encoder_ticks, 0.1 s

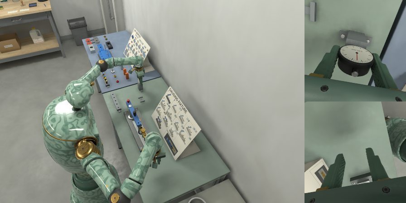R joints 115 79 -83 117 -129 138 86, 392 -386 211, 0 0 -100, -99 13 0, 38. L joints 109 45 -109 55 134 -101 39, 607 431 96, 0 -1 -100, 0 100 -1, 55. Torso joints 281. Base. Camera 182 -898 1252, 26 65 -71, 92 -39 -2
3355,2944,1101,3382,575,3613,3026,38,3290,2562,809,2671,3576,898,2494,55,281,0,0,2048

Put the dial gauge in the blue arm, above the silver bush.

3355,2945,1101,3383,575,3613,3025,38,3314,2560,812,2668,3594,862,2510,45,281,0,0,2048
